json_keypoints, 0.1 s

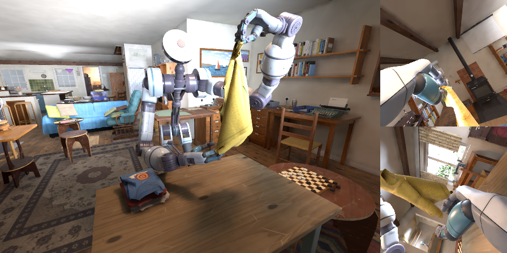R 672 28 981, -17 94 29, 98 18 -1, 47, tips 22 24 153, 30 92 154, 6 92 154. L 758 86 1451, 10 -69 -71, -18 69 -70, 0, tips 21 -56 150, 31 -70 155, 5 -68 152. Base. Camera 1388 -336 1308, -92 30 -27, 31 95 -2
{"right": {"points": [692.2, -84.6, 946.1, 639.0, 22.5, 981.4, 705.2, 34.4, 980.9], "thumb": [21.5, 24.4, 153.0], "index": [29.7, 92.0, 154.3], "middle": [6.0, 92.0, 154.4]}, "left": {"points": [746.6, 168.7, 1536.8, 756.6, 92.5, 1444.1, 760.3, 78.6, 1458.1], "thumb": [21.3, -55.6, 150.3], "index": [31.4, -69.9, 154.6], "middle": [5.5, -68.3, 152.4]}, "base": [0.0, 0.0, 0.000]}

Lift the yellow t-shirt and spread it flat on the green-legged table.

{"right": {"points": [697.2, -75.1, 942.8, 646.4, 31.1, 983.1, 711.1, 41.8, 982.8], "thumb": [21.5, 26.4, 153.0], "index": [29.7, 91.5, 154.3], "middle": [6.0, 91.3, 154.3]}, "left": {"points": [746.5, 168.8, 1537.0, 756.5, 92.5, 1444.3, 760.2, 78.7, 1458.3], "thumb": [25.6, -81.9, 137.3], "index": [28.9, -46.6, 144.3], "middle": [6.2, -61.5, 149.3]}, "base": [0.1, 0.0, 0.000]}
